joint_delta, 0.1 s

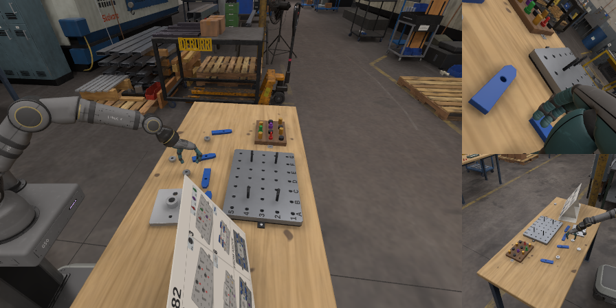R joints -41 44 -18 73 -1 30 23, 595 273 56, 0 0 -100, 99 16 0, 46, tips 12 10 105, 17 69 106, 3 69 105. Torso joints 506. Base. Camera 770 -432 633, -1 79 -61, 100 0 -1

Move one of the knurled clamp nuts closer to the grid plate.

R444435514604480455489501t500499500i500500500m500500500
